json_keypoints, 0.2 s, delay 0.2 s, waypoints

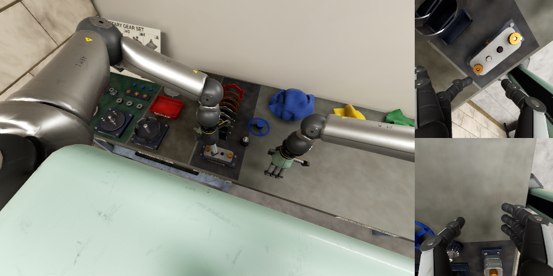R 435 -185 930, 0 0 -100, -100 -1 0, 68, tips 0 -45 145, 23 41 146, 0 41 146, -23 41 146. L 406 114 989, 1 -1 -100, -71 -71 0, 53, tips 0 42 145, 23 -101 131, 0 -29 147, -23 -101 131. Base. Head 19 62. Camera 117 20 1637, 44 15 -88, 33 -95 0
{"right": {"points": [434.5, -185.7, 1050.3, 479.1, -185.2, 930.5, 390.9, -185.7, 930.2], "thumb": [0.0, -45.3, 145.0], "index": [23.0, 40.6, 146.3], "middle": [0.0, 40.6, 146.3], "ring": [-23.0, 40.6, 146.3]}, "left": {"points": [404.9, 114.9, 1108.9, 380.0, 88.0, 988.9, 431.8, 139.7, 988.9], "thumb": [0.0, 42.1, 145.1], "index": [23.0, -100.9, 130.8], "middle": [0.0, -28.8, 147.0], "ring": [-23.0, -100.9, 130.8]}, "base": [0.0, 0.0, 0.000], "head": [0.331, 1.083]}

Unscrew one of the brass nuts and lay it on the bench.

{"right": {"points": [434.1, -186.1, 1050.8, 480.2, -185.3, 931.2, 390.2, -185.7, 930.4], "thumb": [0.0, -44.5, 145.0], "index": [23.0, 43.0, 146.6], "middle": [0.0, 43.0, 146.6], "ring": [-23.0, 43.0, 146.5]}, "left": {"points": [405.5, 114.3, 1108.5, 385.5, 92.5, 988.5, 427.3, 134.2, 988.5], "thumb": [0.0, 31.5, 145.1], "index": [23.0, -102.2, 129.2], "middle": [0.0, -18.4, 144.9], "ring": [-23.0, -102.2, 129.2]}, "base": [-0.2, -0.2, 0.000]}
